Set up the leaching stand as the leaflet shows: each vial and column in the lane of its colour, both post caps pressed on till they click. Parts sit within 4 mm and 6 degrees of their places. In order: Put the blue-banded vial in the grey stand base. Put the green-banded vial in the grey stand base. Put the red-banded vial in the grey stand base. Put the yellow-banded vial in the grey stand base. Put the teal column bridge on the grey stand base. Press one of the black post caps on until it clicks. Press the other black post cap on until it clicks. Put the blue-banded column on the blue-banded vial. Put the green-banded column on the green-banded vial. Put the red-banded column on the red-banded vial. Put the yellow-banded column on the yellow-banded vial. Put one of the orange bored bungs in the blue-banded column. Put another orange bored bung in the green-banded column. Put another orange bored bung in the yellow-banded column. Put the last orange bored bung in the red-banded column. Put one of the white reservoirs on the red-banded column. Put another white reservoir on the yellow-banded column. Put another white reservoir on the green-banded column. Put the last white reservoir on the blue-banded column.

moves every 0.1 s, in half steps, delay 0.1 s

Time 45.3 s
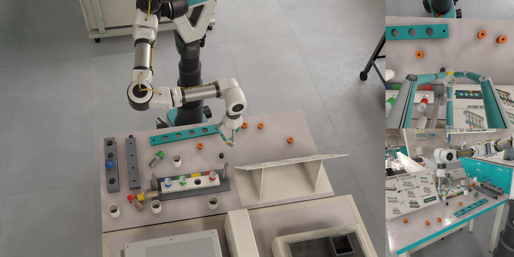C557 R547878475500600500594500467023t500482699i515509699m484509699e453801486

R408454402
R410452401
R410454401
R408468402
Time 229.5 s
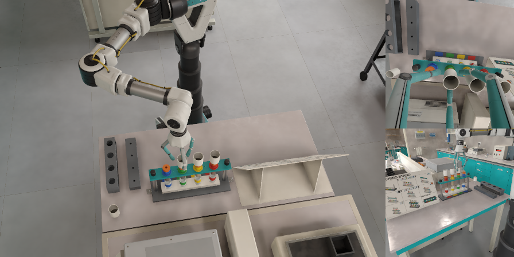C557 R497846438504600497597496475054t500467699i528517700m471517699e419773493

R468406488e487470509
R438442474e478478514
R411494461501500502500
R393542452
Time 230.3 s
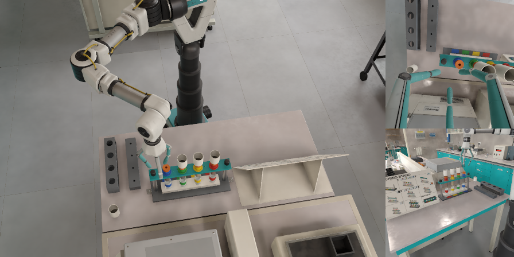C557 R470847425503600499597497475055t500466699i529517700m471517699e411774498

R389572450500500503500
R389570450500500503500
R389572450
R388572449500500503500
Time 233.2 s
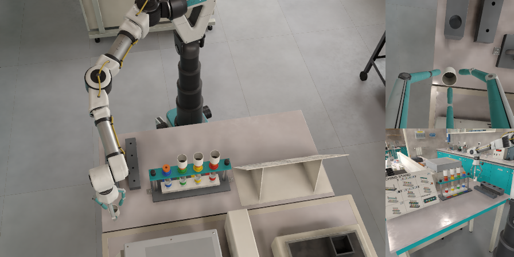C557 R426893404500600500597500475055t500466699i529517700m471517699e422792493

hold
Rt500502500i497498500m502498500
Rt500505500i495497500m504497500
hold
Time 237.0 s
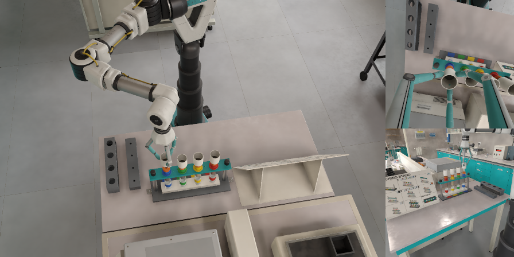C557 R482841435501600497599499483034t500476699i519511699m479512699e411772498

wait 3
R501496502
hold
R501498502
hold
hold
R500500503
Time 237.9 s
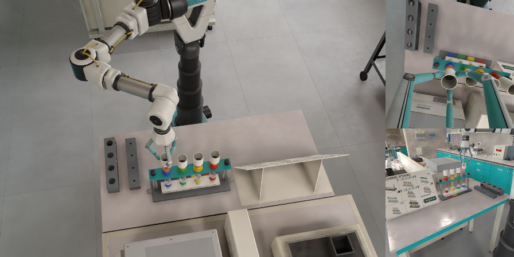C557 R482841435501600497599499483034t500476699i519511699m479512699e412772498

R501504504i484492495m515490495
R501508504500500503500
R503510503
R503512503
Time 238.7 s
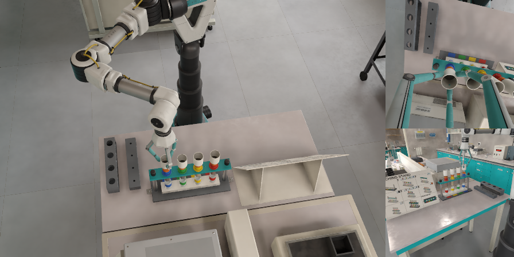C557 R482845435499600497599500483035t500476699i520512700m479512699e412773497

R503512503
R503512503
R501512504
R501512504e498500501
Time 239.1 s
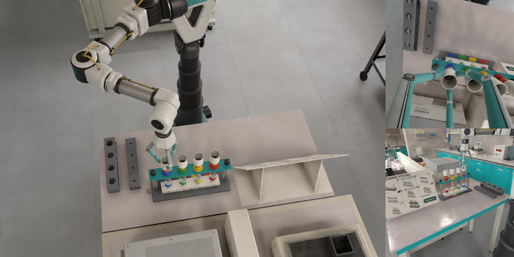C557 R482847435500600497599500483035t500476699i520512699m478512699e412774497

R500510503
R501506502
hold
Rt500509498i488494496m513492496
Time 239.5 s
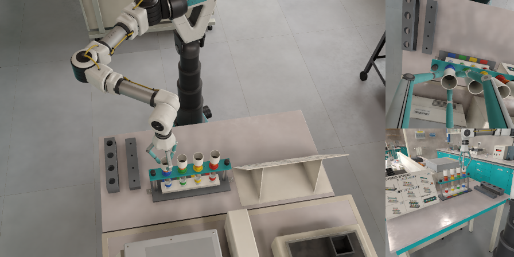C557 R482849435500600497599500483035t500476699i519511699m478512699e412774497

R501498502t500510498i486493496m514491496
Rt500512497i485492495m516491495
hold
R501498504t500511497
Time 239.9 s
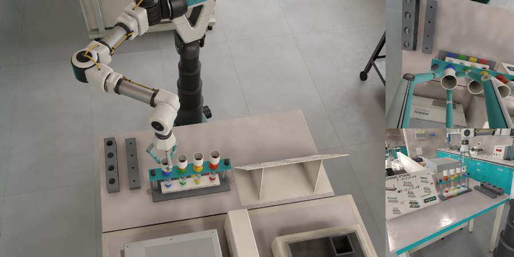C557 R482849435500600497599500483034t500476699i519512699m478512699e412774497

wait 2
Ri486492495
Rt500505499i493496498m507496498
Rt500499500i500500501m500500501
Ri501501500m499501500
Rt500498500i501501500m499501500
Rt500498500i502501499m499501499
Rt500497500i503501500m498501500
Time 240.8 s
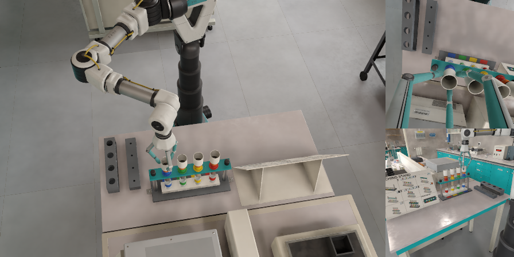C557 R482849435500600497599500483040t500473699i521513699m476513699e412774497

Rt500494500i508504500m495503500
hold
hold
hold
hold
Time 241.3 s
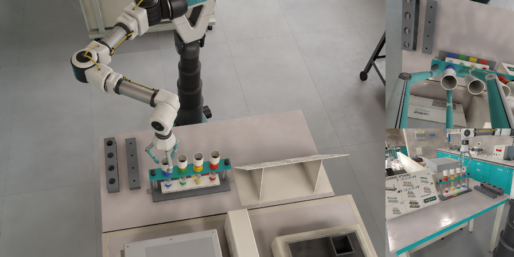C557 R482849435500600497599500483053t500467699i529517699m471516699e412774497

R500472503t500499501m500501500
R501446507t500496501i503501500m497502500
R505418527t500491500i508504500m492505500
R510410555t500486500i512507500m488507500
R514430590503500500500t500486500i513508500m487507500
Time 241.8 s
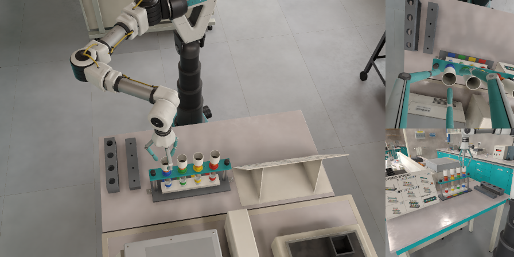C557 R482841437500600497599500483065t500461699i534519699m466519699e411771498

R518458619i509505500
R521482638506500500500e458496531
R522490642m499501500e464496528
R520494628506500500500e467496526
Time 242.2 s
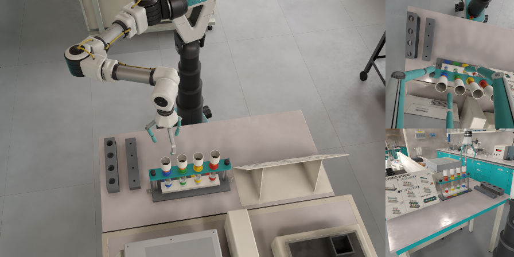C557 R485834456500600498599500483089t500449700i544526699m456525699e405769503

R516498608
R510498570
R506498537
hold
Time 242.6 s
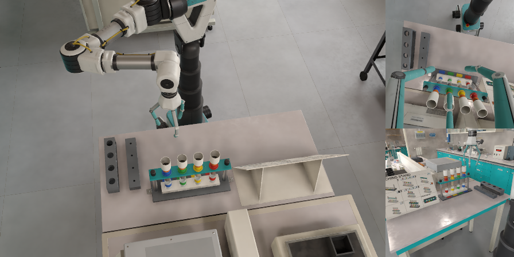C557 R487833472500600499599500483089t500449700i544526699m456525699e402769505

R502498506
hold
hold
hold
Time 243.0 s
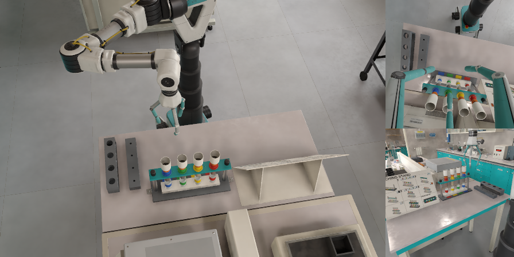C557 R487833472500600500599500483089t500449700i544526699m456525699e402769505

hold
hold
hold
hold
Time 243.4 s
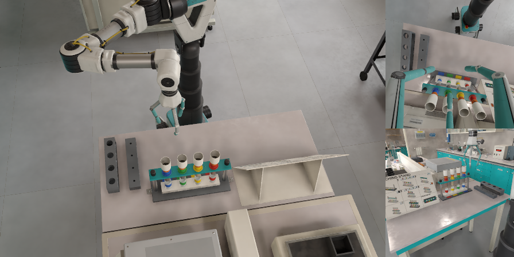C557 R487833473500600500599500483089t500449700i544526699m456525699e402769505

done
